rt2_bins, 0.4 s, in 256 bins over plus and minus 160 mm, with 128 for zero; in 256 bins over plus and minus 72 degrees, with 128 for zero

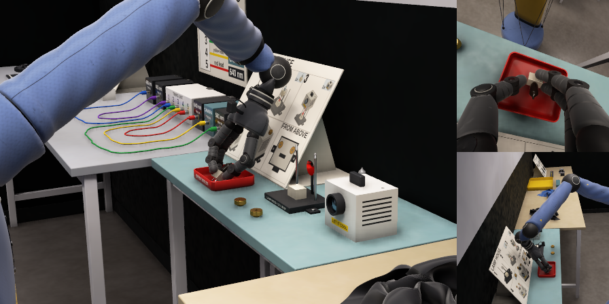R 671 253 31, -54 -5 -84, -32 94 15, 21, tips 0 -23 175, 15 13 175, -15 27 178. Base. Camera 170 -1401 525, 29 92 -25, 95 -31 -3

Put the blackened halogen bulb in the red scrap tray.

0 128 128 128 128 128 128 189 128 123 129 128 139 129 128 130 128 128 128 128
